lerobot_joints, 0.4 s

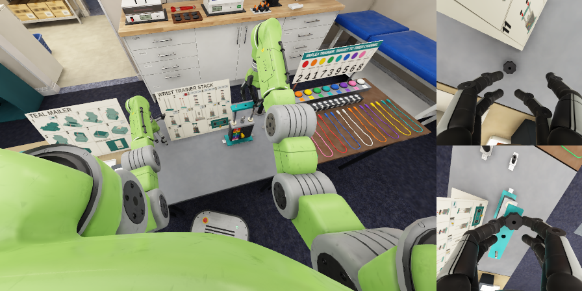R joints -16 51 46 12 120 146 -93, 644 -40 318, -4 -3 -100, -64 -77 5, 22, tips 19 -11 147, 18 27 147, -18 31 147, -18 -31 147. L joints 32 6 61 24 36 -111 54, 501 461 71, 0 0 -100, -64 -77 0, 73, tips 18 71 146, 18 -18 146, -18 -18 147, -18 18 147. Torso joints 728. Base. Camera 100 15 798, 49 10 -87, 19 -98 0
{"right_j1.pos": -16.1, "right_j2.pos": 51.3, "right_j3.pos": 45.5, "right_j4.pos": 12.5, "right_j5.pos": 119.9, "right_j6.pos": 146.3, "right_j7.pos": -93.2, "right_grip.pos": 17, "right_thumb_x.pos": 19.1, "right_thumb_y.pos": -10.8, "right_thumb_z.pos": 146.8, "right_index_x.pos": 18.4, "right_index_y.pos": 27.1, "right_index_z.pos": 147.4, "right_middle_x.pos": -18.4, "right_middle_y.pos": 31.0, "right_middle_z.pos": 146.8, "right_ring_x.pos": -18.4, "right_ring_y.pos": -30.6, "right_ring_z.pos": 146.7, "left_j1.pos": 32.1, "left_j2.pos": 6.3, "left_j3.pos": 60.6, "left_j4.pos": 24.3, "left_j5.pos": 35.9, "left_j6.pos": -110.9, "left_j7.pos": 54.0, "left_grip.pos": 58, "left_thumb_x.pos": 18.3, "left_thumb_y.pos": 70.9, "left_thumb_z.pos": 146.2, "left_index_x.pos": 18.4, "left_index_y.pos": -17.9, "left_index_z.pos": 146.4, "left_middle_x.pos": -18.4, "left_middle_y.pos": -17.7, "left_middle_z.pos": 146.6, "left_ring_x.pos": -18.4, "left_ring_y.pos": 17.8, "left_ring_z.pos": 147.2, "t1.pos": 727.7, "forward.pos": 0.0, "left.pos": 0.0, "turn_left.pos": 0.0}

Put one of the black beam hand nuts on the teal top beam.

{"right_j1.pos": -15.7, "right_j2.pos": 50.6, "right_j3.pos": 45.2, "right_j4.pos": 13.3, "right_j5.pos": 120.8, "right_j6.pos": 145.9, "right_j7.pos": -93.1, "right_grip.pos": 5, "right_thumb_x.pos": 18.9, "right_thumb_y.pos": 4.5, "right_thumb_z.pos": 140.0, "right_index_x.pos": 18.4, "right_index_y.pos": 3.4, "right_index_z.pos": 139.7, "right_middle_x.pos": -18.4, "right_middle_y.pos": 31.1, "right_middle_z.pos": 146.2, "right_ring_x.pos": -18.4, "right_ring_y.pos": -30.9, "right_ring_z.pos": 146.8, "left_j1.pos": 32.0, "left_j2.pos": 6.3, "left_j3.pos": 60.7, "left_j4.pos": 24.3, "left_j5.pos": 35.9, "left_j6.pos": -110.9, "left_j7.pos": 54.0, "left_grip.pos": 58, "left_thumb_x.pos": 18.2, "left_thumb_y.pos": 70.9, "left_thumb_z.pos": 146.1, "left_index_x.pos": 18.4, "left_index_y.pos": -18.0, "left_index_z.pos": 146.3, "left_middle_x.pos": -18.4, "left_middle_y.pos": -17.6, "left_middle_z.pos": 146.7, "left_ring_x.pos": -18.4, "left_ring_y.pos": 18.0, "left_ring_z.pos": 146.5, "t1.pos": 727.7, "forward.pos": 0.2, "left.pos": -0.1, "turn_left.pos": 0.0}
